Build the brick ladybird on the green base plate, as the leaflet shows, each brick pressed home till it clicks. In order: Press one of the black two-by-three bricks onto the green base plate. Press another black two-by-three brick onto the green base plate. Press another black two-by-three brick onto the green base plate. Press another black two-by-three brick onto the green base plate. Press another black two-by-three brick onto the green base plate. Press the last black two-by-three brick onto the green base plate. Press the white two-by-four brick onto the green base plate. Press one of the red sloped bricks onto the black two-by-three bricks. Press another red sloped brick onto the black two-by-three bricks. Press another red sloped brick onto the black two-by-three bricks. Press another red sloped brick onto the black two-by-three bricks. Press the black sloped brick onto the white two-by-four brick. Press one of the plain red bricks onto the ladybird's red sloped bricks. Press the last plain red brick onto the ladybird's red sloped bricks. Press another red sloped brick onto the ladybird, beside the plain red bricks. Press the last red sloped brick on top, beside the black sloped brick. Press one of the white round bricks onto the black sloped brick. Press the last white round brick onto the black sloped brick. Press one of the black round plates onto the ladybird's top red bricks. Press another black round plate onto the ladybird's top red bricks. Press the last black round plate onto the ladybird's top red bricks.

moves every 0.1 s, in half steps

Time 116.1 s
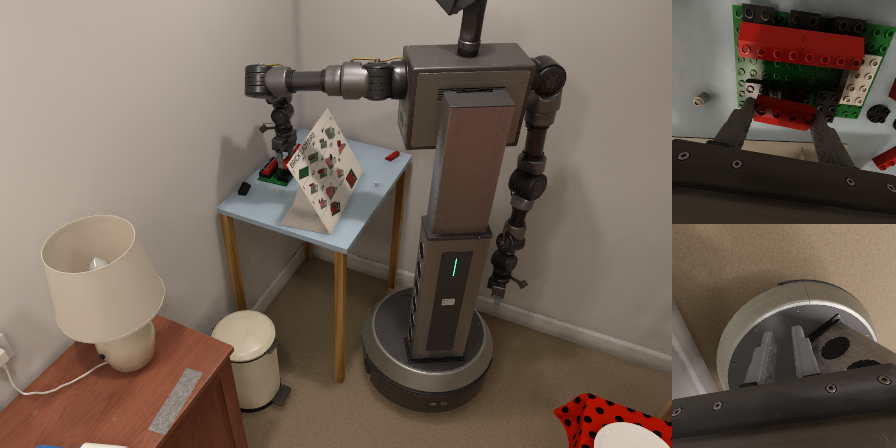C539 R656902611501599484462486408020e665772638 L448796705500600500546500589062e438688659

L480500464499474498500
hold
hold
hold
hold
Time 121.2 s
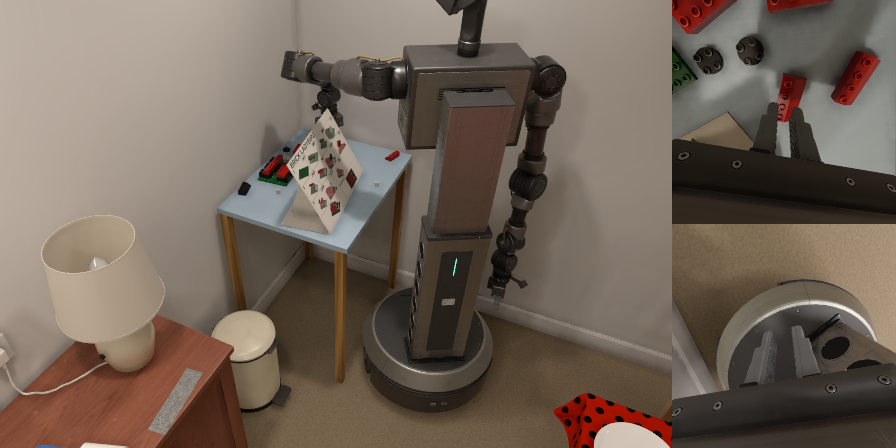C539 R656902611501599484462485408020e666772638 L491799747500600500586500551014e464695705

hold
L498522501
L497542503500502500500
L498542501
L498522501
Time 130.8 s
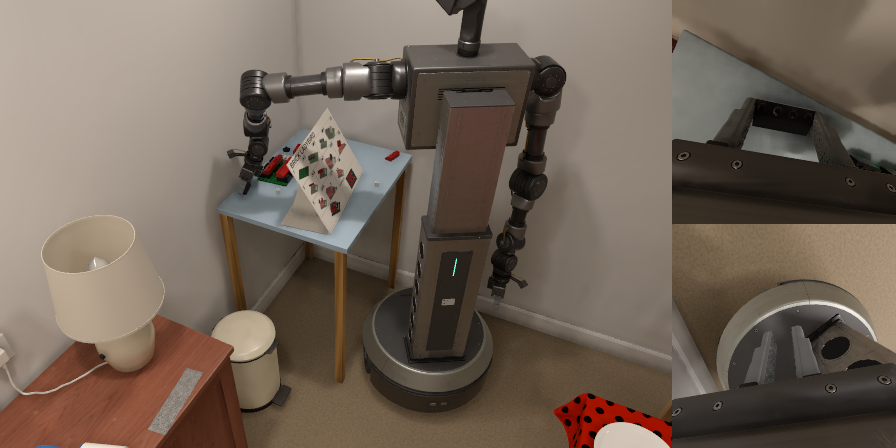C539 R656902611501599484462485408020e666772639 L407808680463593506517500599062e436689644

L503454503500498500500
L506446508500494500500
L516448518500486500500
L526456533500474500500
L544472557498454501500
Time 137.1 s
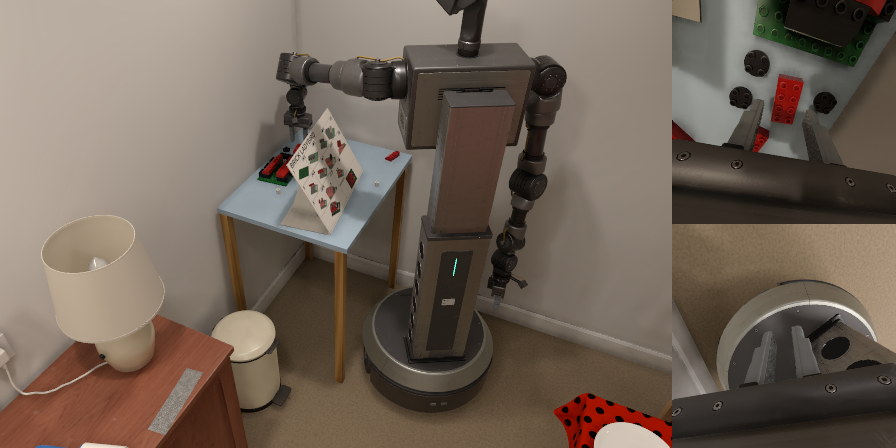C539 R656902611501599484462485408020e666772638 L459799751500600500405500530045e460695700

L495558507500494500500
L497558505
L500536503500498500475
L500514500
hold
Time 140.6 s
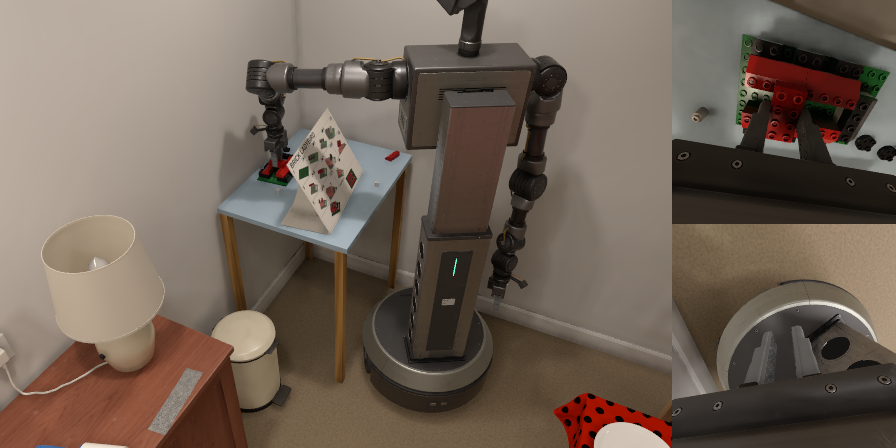C539 R656902611501599484462486408020e665772638 L439798707500600500535500594030e438686662

L500518500
L500516500
hold
hold
L500508500
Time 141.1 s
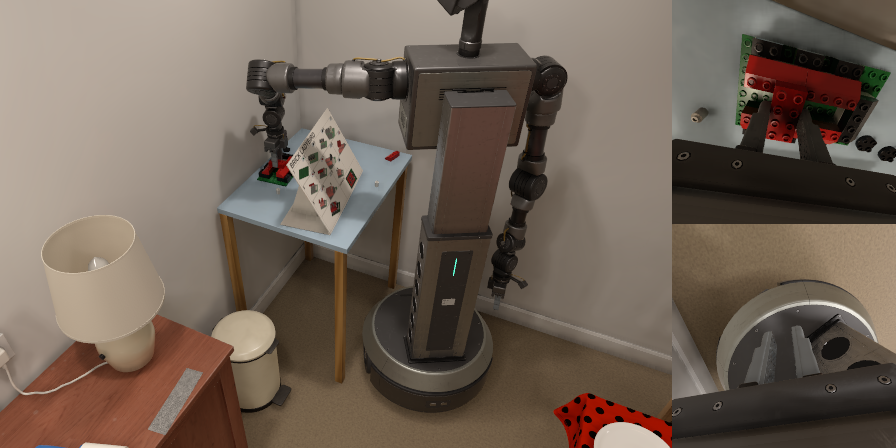C539 R656902611501599484462486408020e665772638 L439798707499600500535500594030e439687663

L500500500500500500510
L500500500500500500508
hold
hold
L502494499
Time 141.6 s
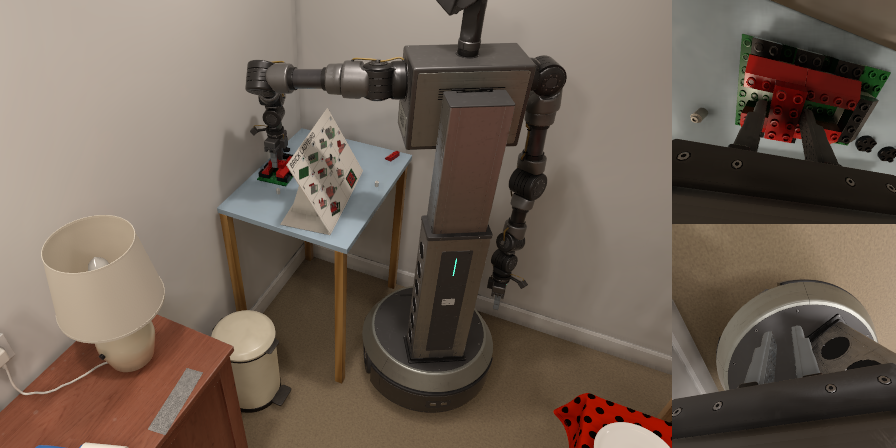C539 R656902611501599484462485409020e665772639 L439798708499600500535500594038e439687662

L500478500
L502464506500502500500
L516466528500506500500
L532478556498508501539
L547490586498512501500
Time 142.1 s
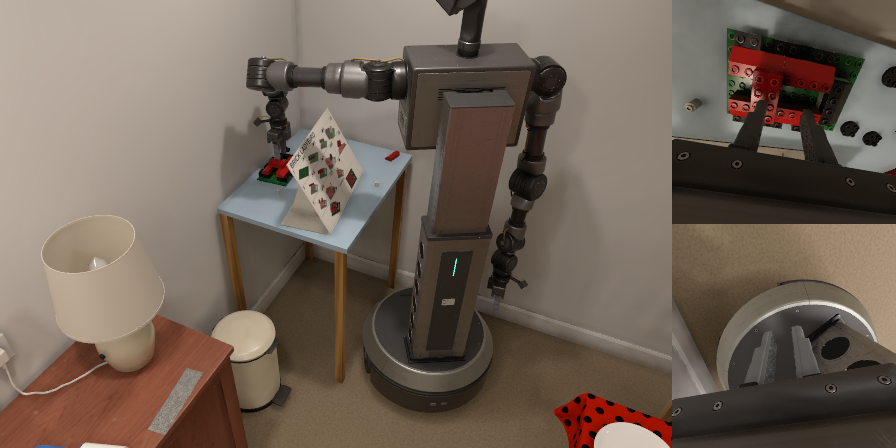C539 R656902611501599484462486408020e665772639 L444792715499600500539500592038e439685665

L555498601500516500500
L557500607499516498500
L557500607500516500500e551504603
L557498604500516500500
L558498605500516500500
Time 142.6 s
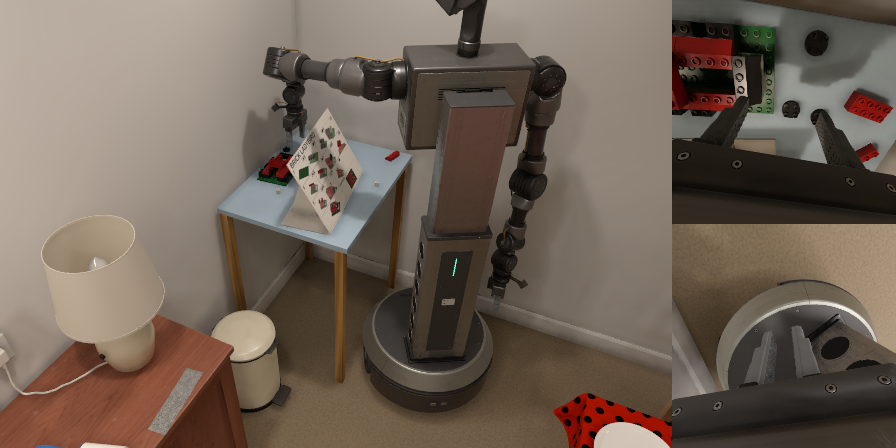C539 R656902611501599484462485408020e666773639 L457792739500600500551500586077e451687690

L558500605500516500500
L558502605500516500500
L557504604500516500500
L553510599500516500500
L536530567501510502500
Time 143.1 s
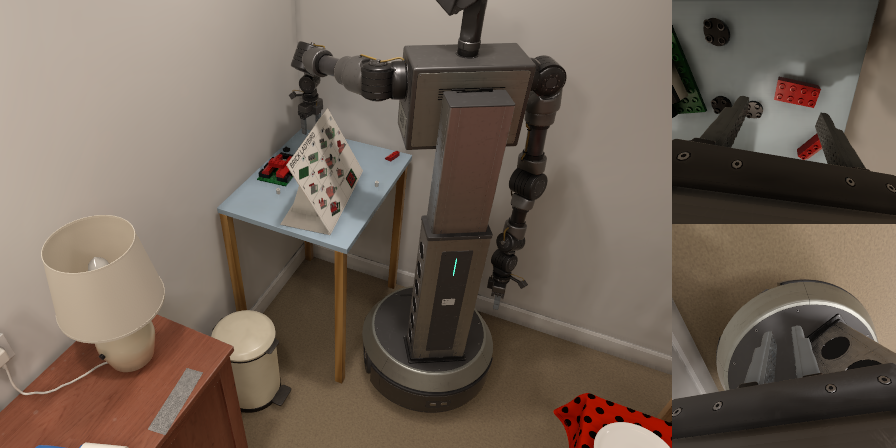C539 R656902611501599484462485408020e666773639 L473793768500600499563500577077e473691714

L517546533
L501536507503502500500
hold
L496502498500500500500
hold
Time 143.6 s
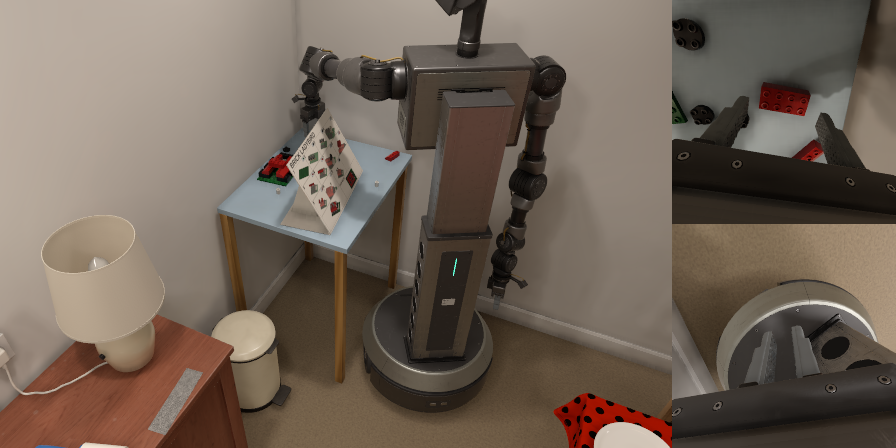C539 R656901611501599484462486408020e666772639 L473799770500600500564500577077e481697718

hold
hold
L499530498500496500500
L500556497500492500500
L503558497500494500500
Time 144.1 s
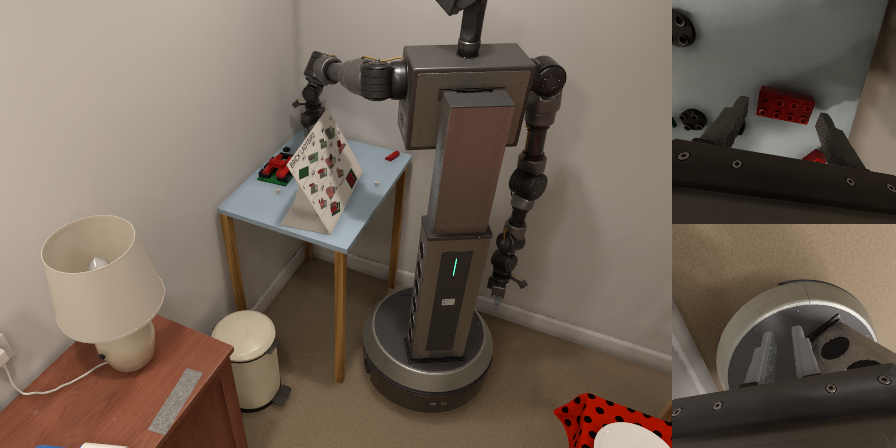C539 R656902611501599484462486408020e666773639 L474805770500600499562501578077e484702718

L501534502501498502475
L501516502
hold
L500500500502500499500
L500498500
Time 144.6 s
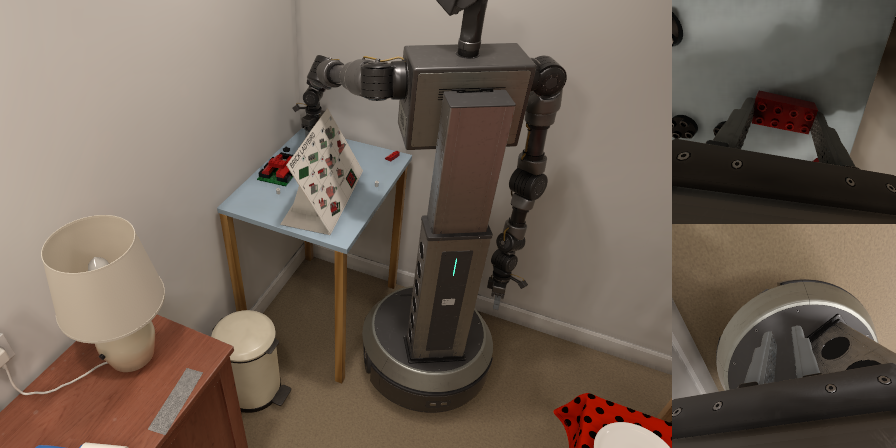C539 R656902611501599484462485408020e666772639 L474809770500600500561500579062e487706719

L498486501
L498468501
L500440500
L498420491500494500500
L481422466500468500500e423432466
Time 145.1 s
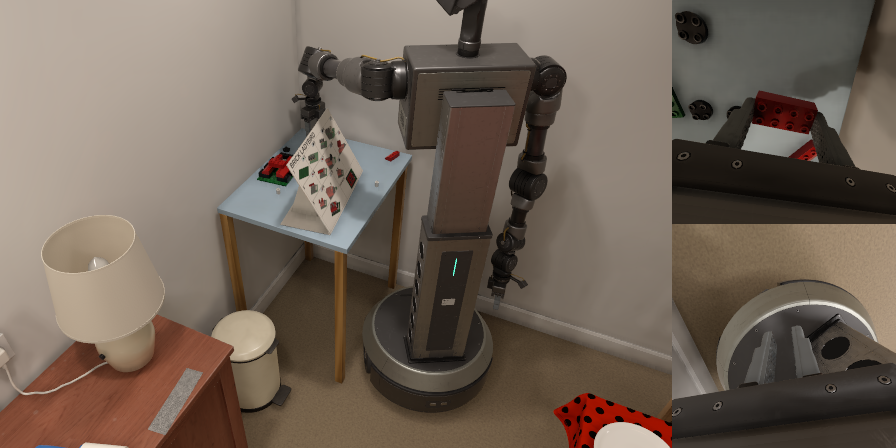C539 R656902611501599484462485408020e666772639 L473797769500600501559500581062e479697717

L464442436499438498500
L449468412499416498500
L442488402499406498500
L443500399499402498500
L444500401500400500500
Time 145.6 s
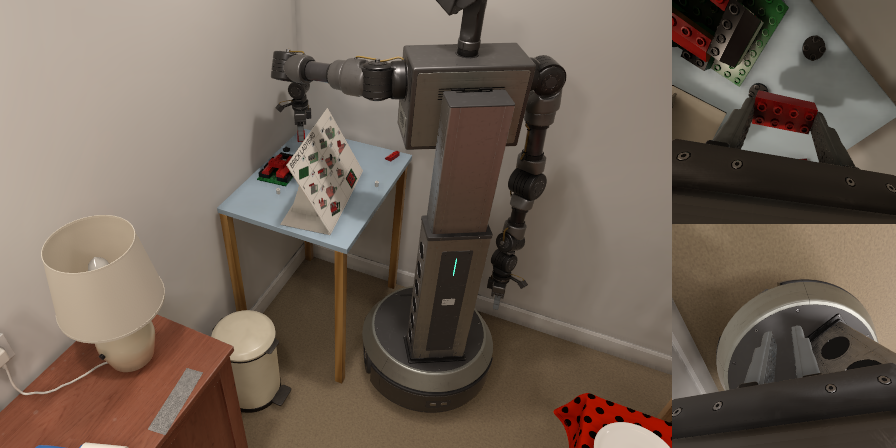C539 R656902611501599484462486408020e665772638 L461791749500600500494500600062e456691696

L445500402500402500500
L444500401500402500500e445494408
L443500399499402498500
L444500403499404498500
L452500420499420498500
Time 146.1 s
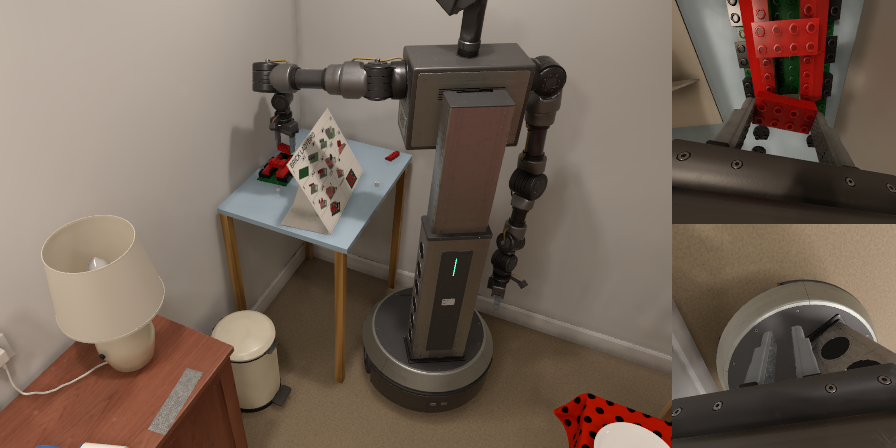C539 R656902611501599484462485408020e666773639 L447791724500600500420500560062e442690672

L465502441500440500500
L483502467500466500500
L495500488
hold
L501500502498500501500
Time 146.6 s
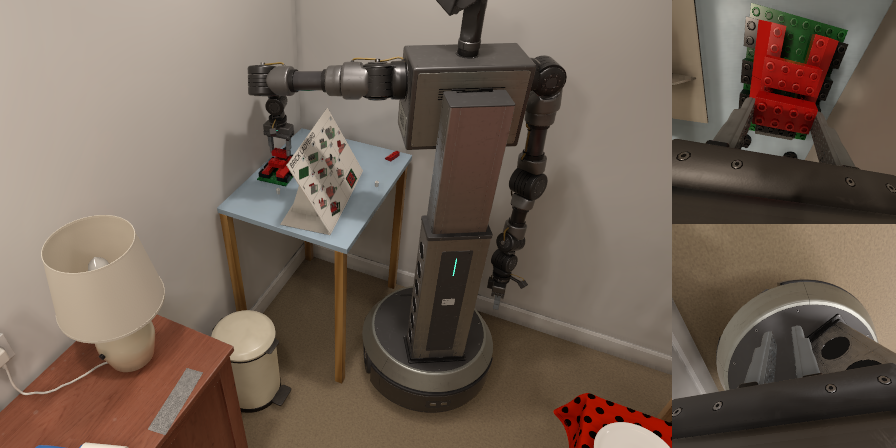C539 R656902611501599484462485408020e666773639 L442791716500600500406500535062e439690664

hold
L500500500500500500500
L500508500
L500522500
L501530502498500501500
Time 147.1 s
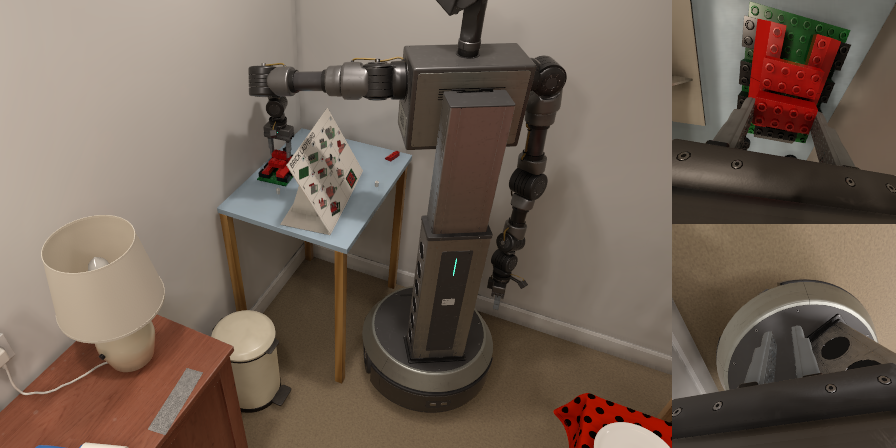C539 R656902611501599484462485408020e666773639 L442794716500600500406500535062e440691665

L500524500
L499514498
hold
hold
L502500499
hold
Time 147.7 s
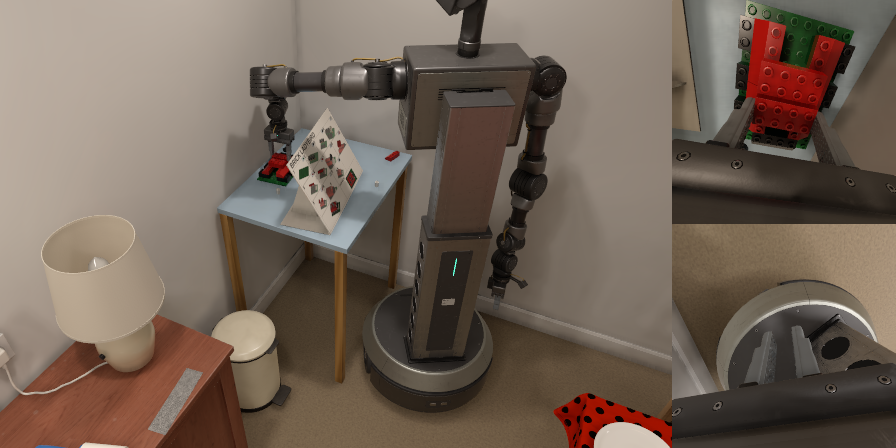C539 R656902611501599484462485408020e666773639 L442797715500600499406500535062e440692666

hold
hold
L500500497500500497500
L500502497
L499504498
L500504500
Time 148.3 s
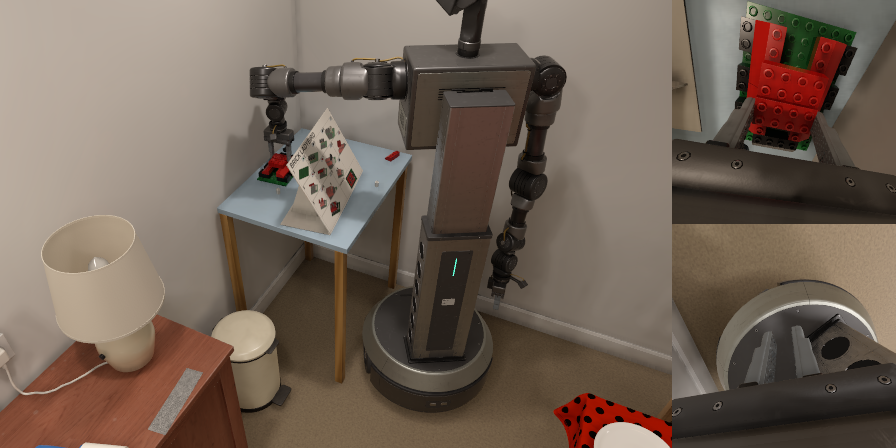C539 R656902611501599484462485408020e666773639 L442797715501600499406501535062e440692666

L500504500
L500506500
L500510500
L500514500
L500518500
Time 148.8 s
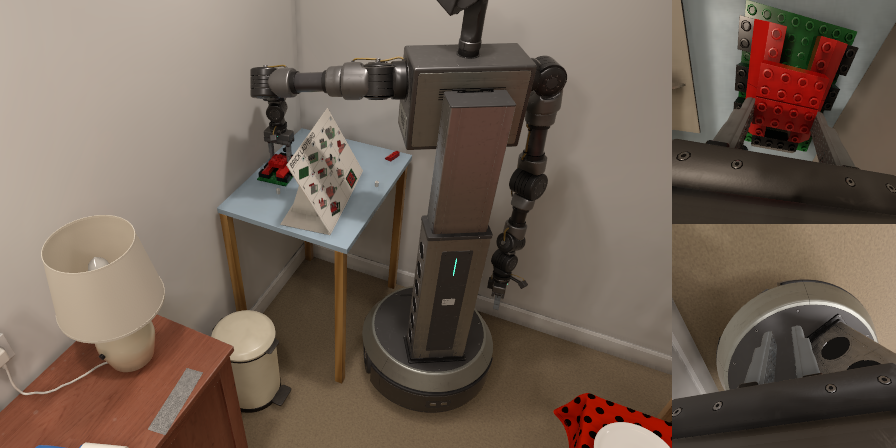C539 R656902611501599484462486408020e666772639 L442798715501600499406501535062e440693666

L500518500
hold
hold
L502518499
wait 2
L500508500
L500502500499500498510
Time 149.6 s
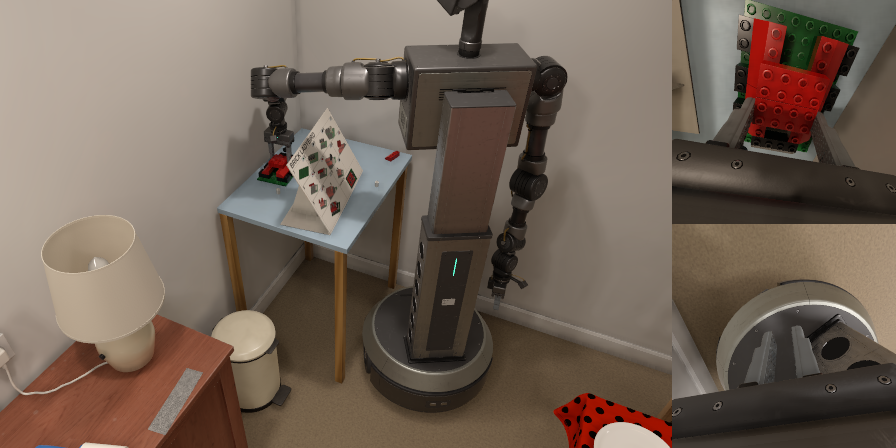C539 R656902611501599484462485408020e666773639 L442798715500600500406501535062e440693666

L500500500
hold
hold
L502494499
L502480499
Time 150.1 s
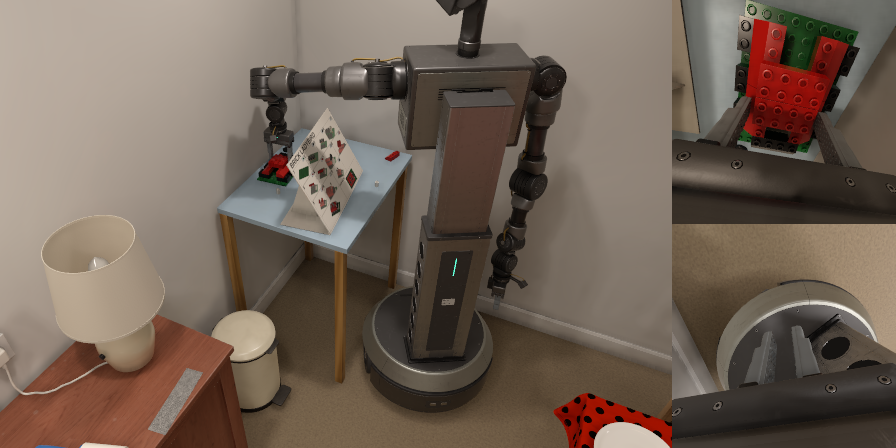C539 R656902611501599484462485408020e666773639 L442798715501600499406501535072e440693666

L504464505500502500500
L522466526501514502500
L549478551501530502505e514494544
L569490575501542502500e525500573
L581496589500550503500
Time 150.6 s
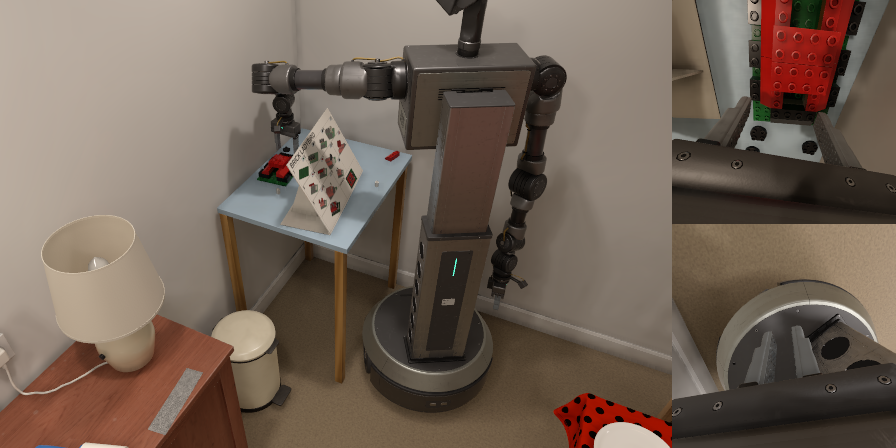C539 R656901611501599484462486408020e665772639 L450792724500600500414500551077e442691673

L588500593500554503500
L591500588501556502500
L601500572503558500500
L611500553504558502500
L620498529504556502500
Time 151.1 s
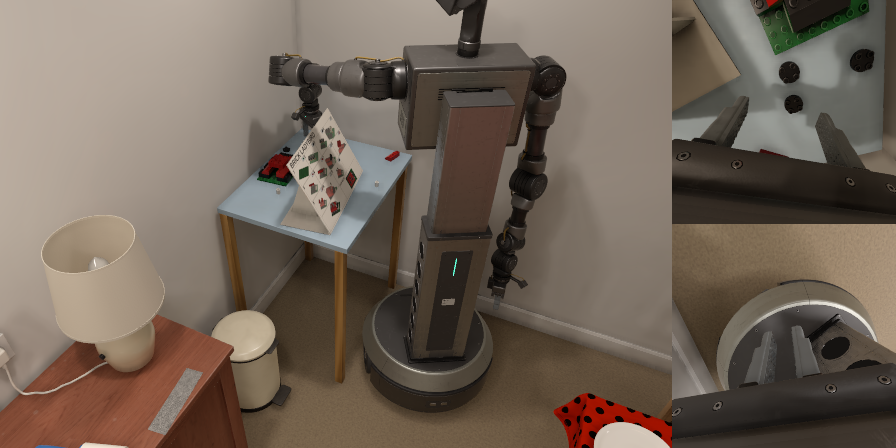C539 R656902611501599484462485408020e666773639 L475792744499600502449498586077e454694694

L625498511503556500500e541502551
L628498499503556500500e542500549
L627500492503554500500
L626500487503554500500
L624500488502554499500
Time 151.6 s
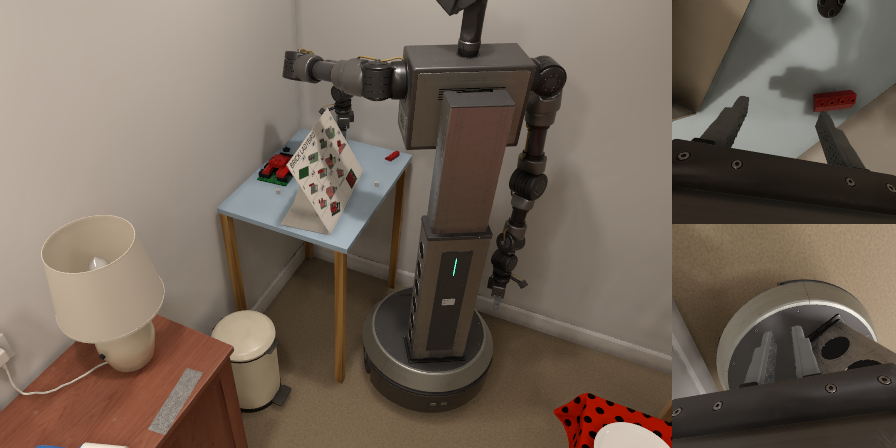C539 R656902611501599484462485408020e666773639 L508791744500600505496495600077e466695707

L627500489502554499500
L628500490502554499500e576508556
L628500490502554499500e585504556
L628500490502554499500
L627502489502554499500
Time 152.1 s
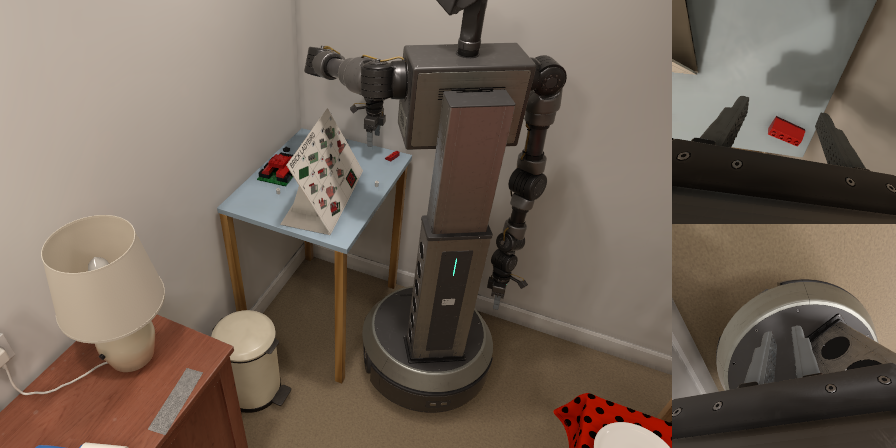C539 R656902611501599484462485408020e665772638 L540792742503600505543494590077e486697721

L620510490502550499500
L581530494502534499500
L539548496502516499500
L509536498
hold
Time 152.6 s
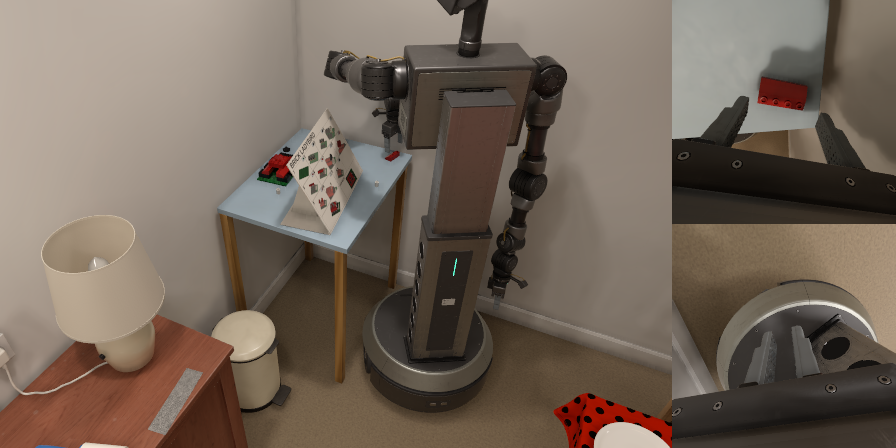C539 R656902611501599484462485408020e665772639 L558799740505600505565493575077e501704725

L498500501502500499500
hold
hold
L498532501
L497560503
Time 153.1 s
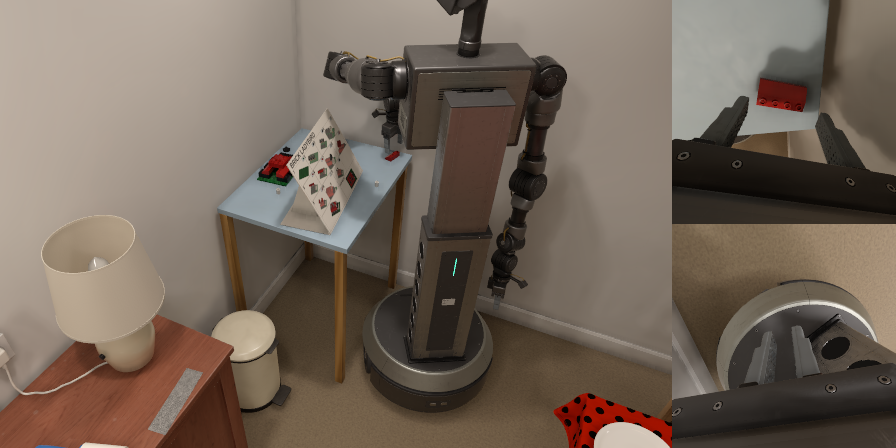C539 R656902611501599484462485408020e665772639 L558801740505600506565492575077e501705725

L498558501
L501534502500500500475
L502514499
hold
L500500500
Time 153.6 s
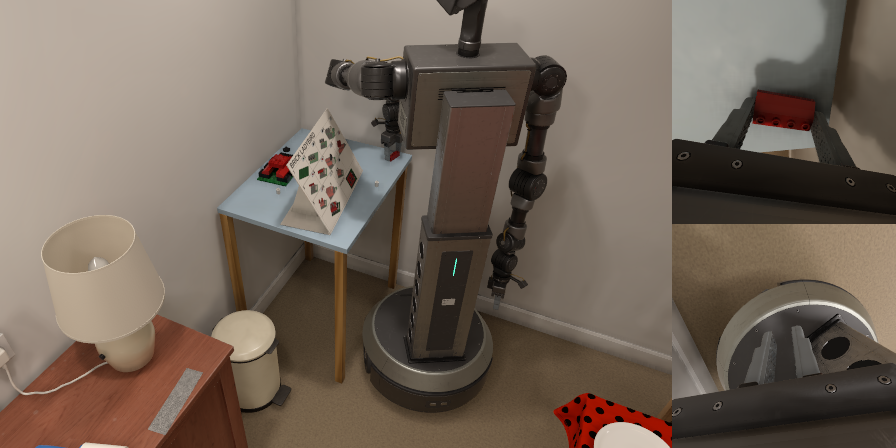C539 R656902611501599484462485408020e665772639 L558809740505600506565492575063e502711723

L498498501
L500486500e500484506
L500468500
L500440500
L493420501500496500500
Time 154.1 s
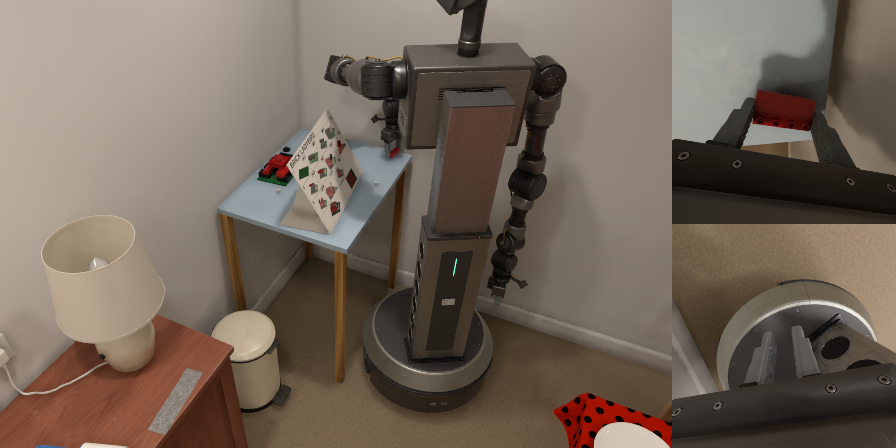C539 R656902611501599484462485408020e665772638 L558803740505600506565492575063e501706725

L459424504500484500500
L419444506498470501500
L389470508498458501500
L374488510499452498500
L369500510499450498500e404486446
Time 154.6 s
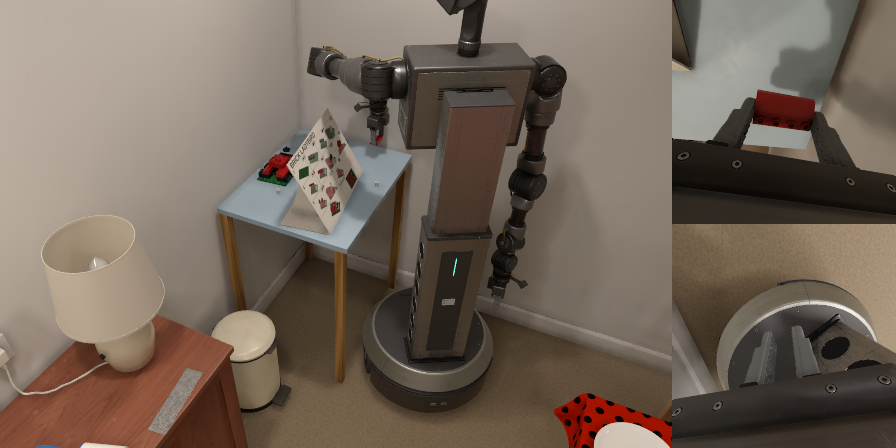C539 R656902611501599484462485408020e665772638 L538791742504600507542492590063e483698719

L369500510498450501500e414484445
L372500510500452503500e425486446
L373500511500452500500e431488443
L370500511500450500500
L373500511500452500500
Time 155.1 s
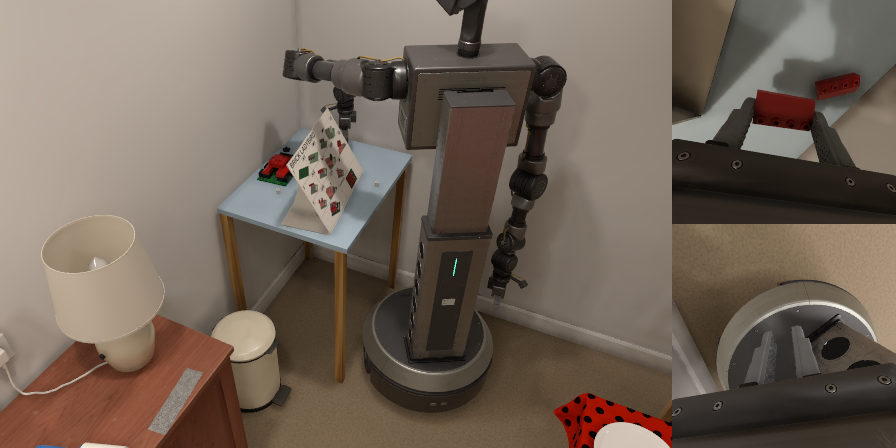C539 R656902611501599484462485408020e666773639 L504791745501600507499493600063e463694704

L382500506498456501500
L391500501500458503500
L400500494501458502500
L405500481500458500500
L411500463500458500500
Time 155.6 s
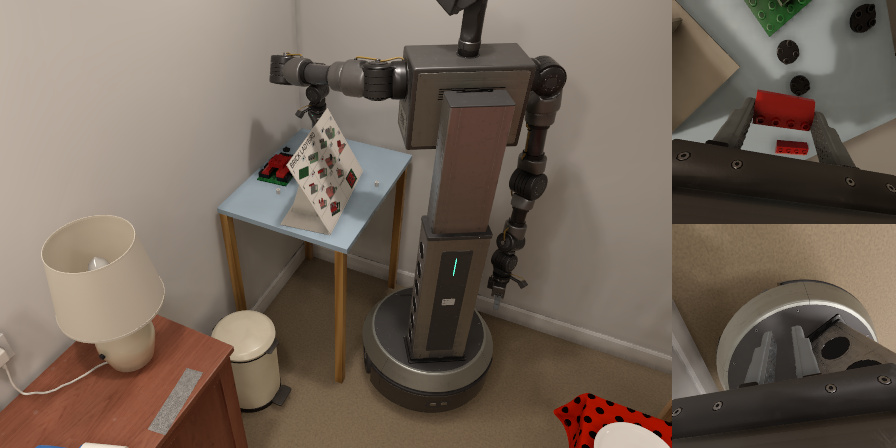C539 R656902611501599484462485408020e666773639 L476791744498600506462494592063e453693692

L410500448500456500500e460488437
L415500425500454500500e455486423
L419500409500452500500e454486413
L423500397500450500500
L424498396500450500500
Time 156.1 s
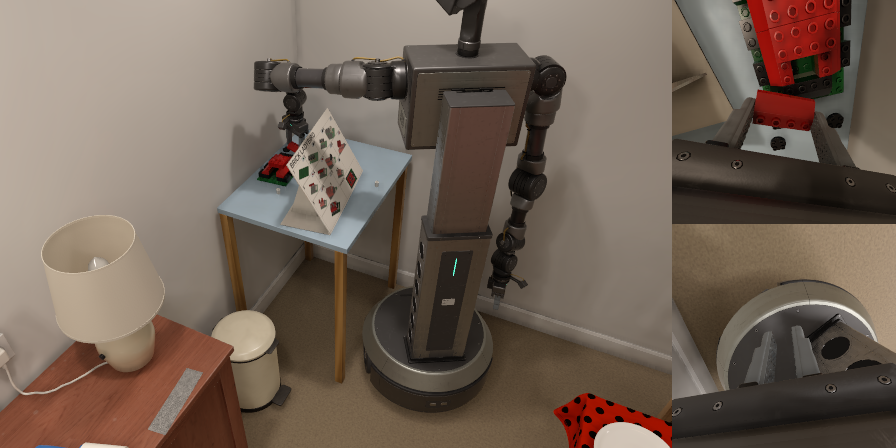C539 R656902611501599484462486408020e665772639 L454791724495600505427493568063e442690672

L424498396499452498500
L427500402499454498500
L438502419500462500500
L454502437498470501500
L476502465498484501500
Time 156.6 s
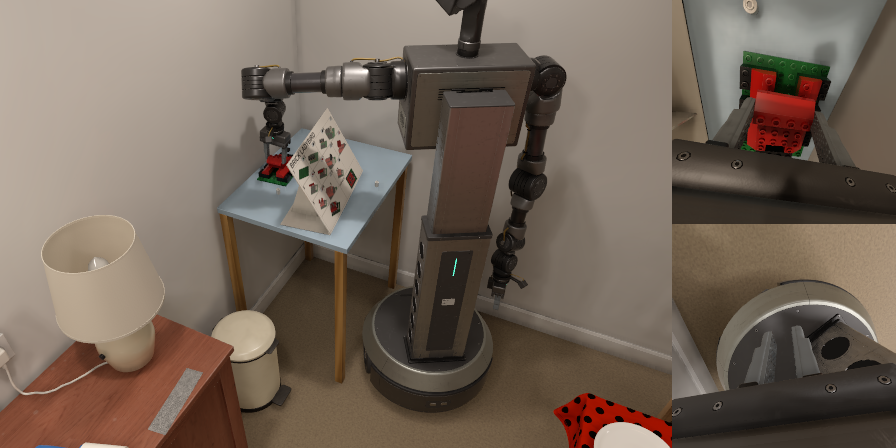C539 R656902611501599484462486408020e665772639 L438791702494600502407494537063e436686651

hold
L500500500
L501500502500500500500
hold
L500506500
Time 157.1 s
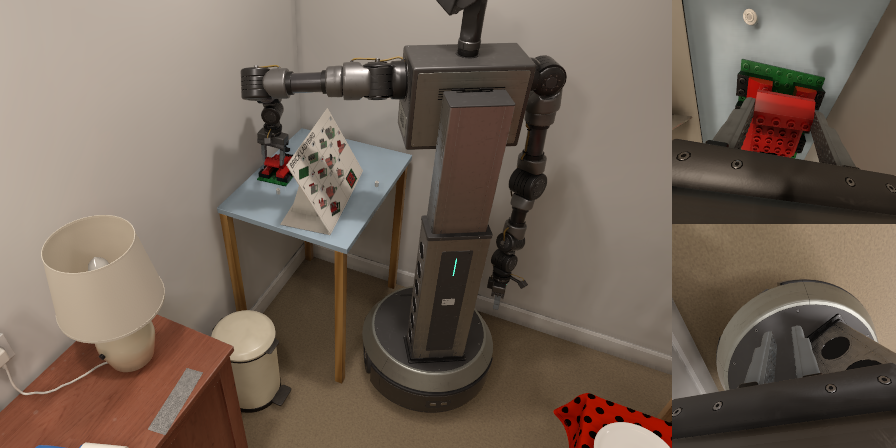C539 R656902611501599484462485408020e665772639 L436791700494600502407494535063e436686650

L500522503501502502500
L501528504
L501524504
L500512503
L500506500
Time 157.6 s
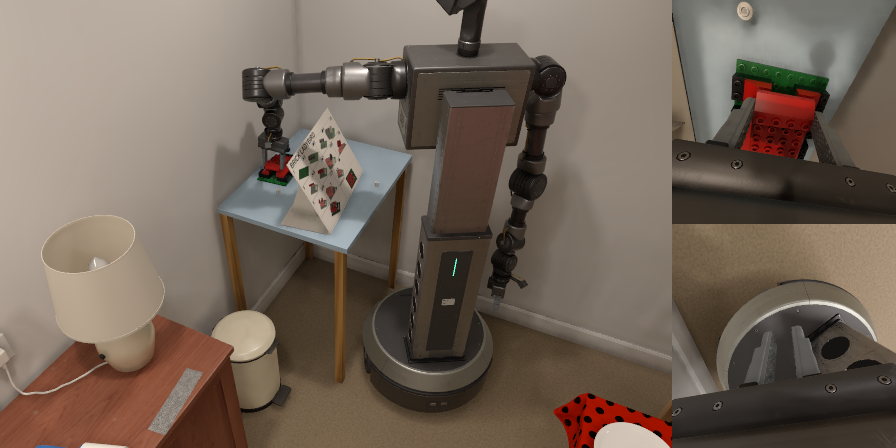C539 R656902611501599484462485408020e665772639 L436796701493600502407493536063e437688652

hold
hold
hold
L503500500
L503502500503500500500
L503504500
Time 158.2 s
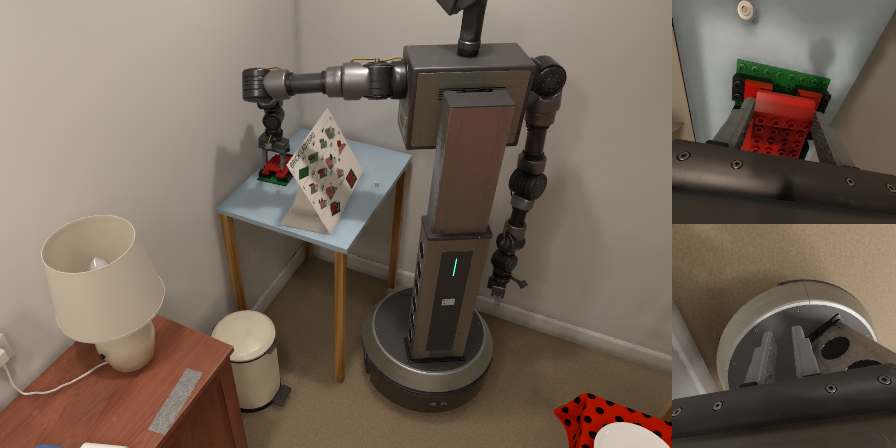C539 R656902611501599484462485408020e665772639 L437797701493600503407492536063e437688652

L502504499
L500504500
L500508500
L500512500
L500516500
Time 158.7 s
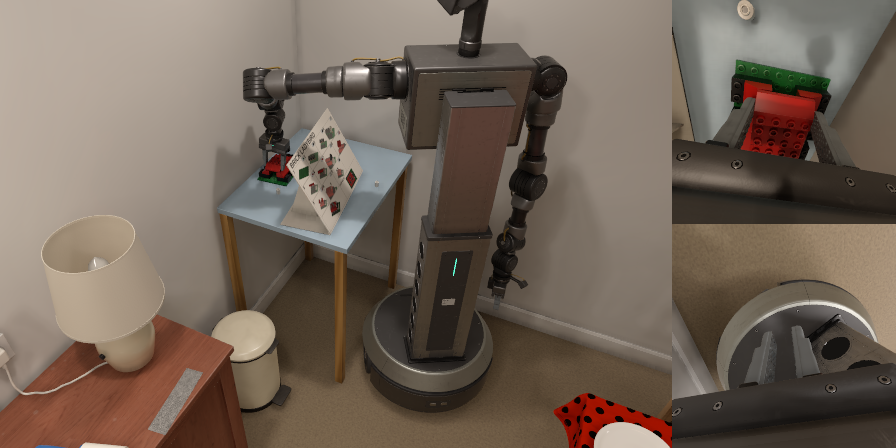C539 R656902611501599484462486408020e665772639 L437797701493600504407492536063e437688652

L500520500
L500518500
L500518500
hold
hold
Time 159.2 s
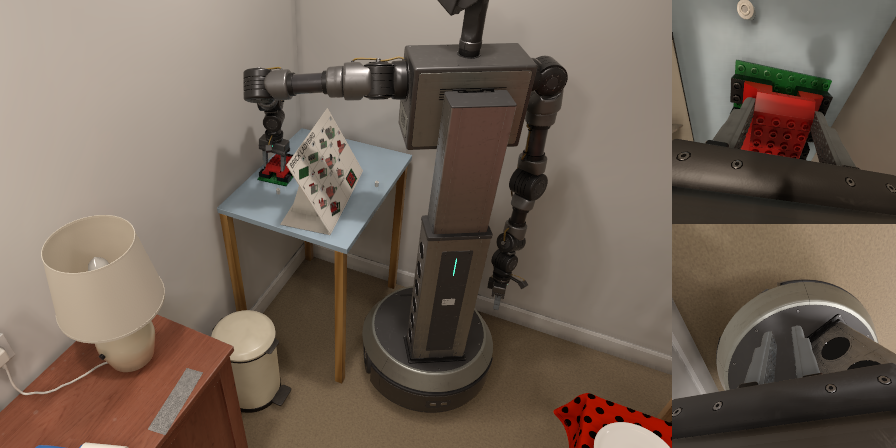C539 R656902611501599484462486408020e665772638 L437798701493600504407492536063e437689652

L500510500
L500502500500500500510
L500500500500500500509
hold
hold
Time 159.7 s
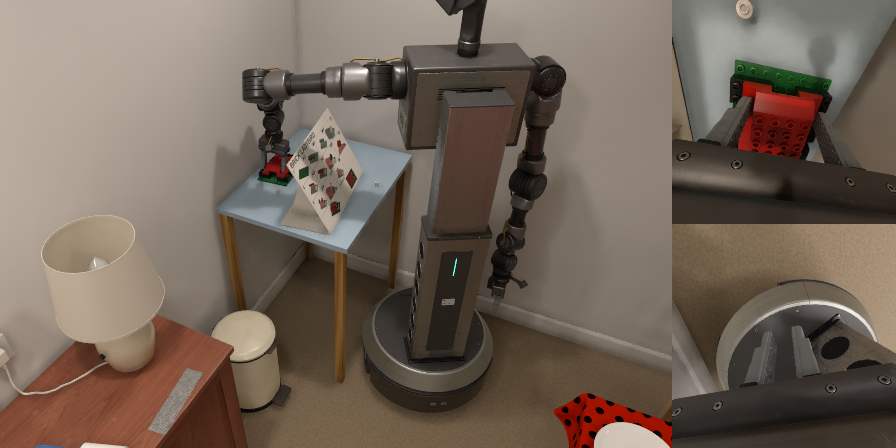C539 R656902611501599484462485409020e666773639 L437798701493600504407493536072e437689652

L502494499
L500478500
L502462506500502500500
L520466530500510500500
L545480559499518498505
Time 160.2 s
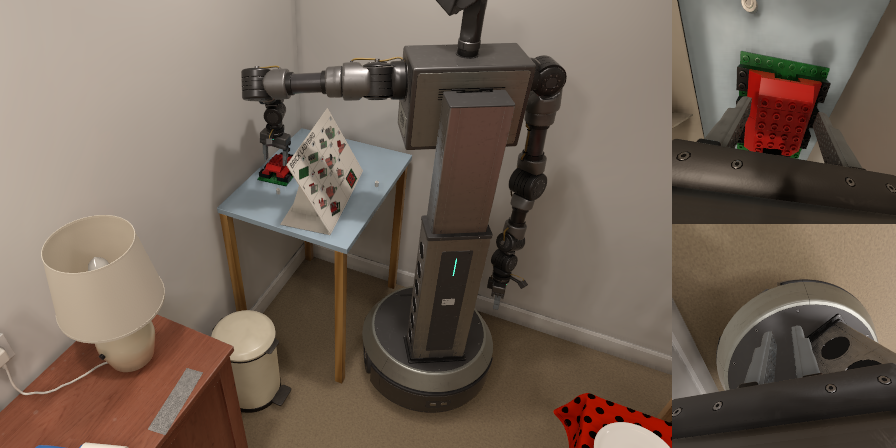C539 R656902611501599484462486408020e666772639 L440792704494600504409493540072e436687651

L567492588497526497500e516512581
L577498603497530497500e526514601
L581500610499532498500
L583500606497532500500
L583498606499532498500
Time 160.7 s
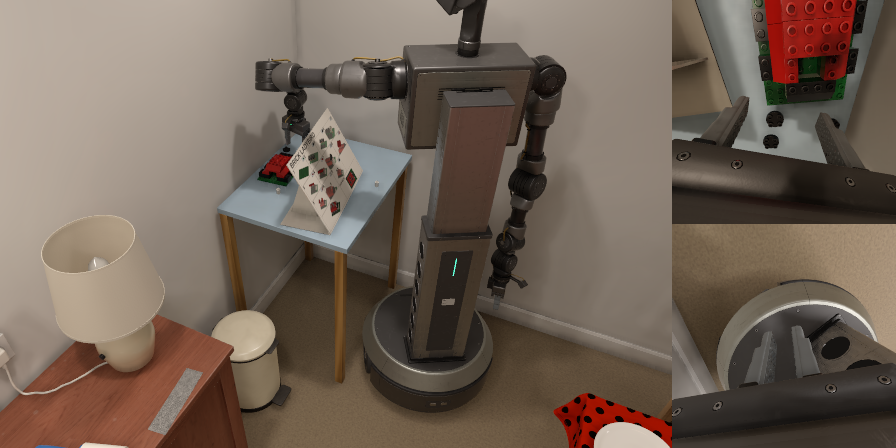C539 R656902611501599484462485408020e665772638 L459792731497600503422495563077e444691676

L584498604497532497500
L590500599497532497500
L598500593497532500500
L606500583497532500500e579504596
L610500577499532498500e584504589
